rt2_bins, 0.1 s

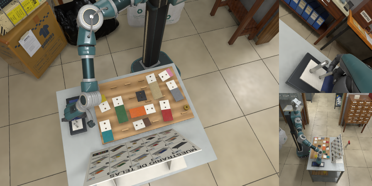R 292 -756 14, -8 0 -100, -29 -96 2, 28, tips 17 18 107, 17 78 108, 6 45 63, -10 43 56, -22 42 51. Base. Camera 694 -665 946, -35 25 -90, 53 85 3

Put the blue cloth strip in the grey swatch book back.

0 128 128 135 128 128 128 172 128 127 128 128 129 129 128 128 128 129 128 128 128 128 128 128 128 128
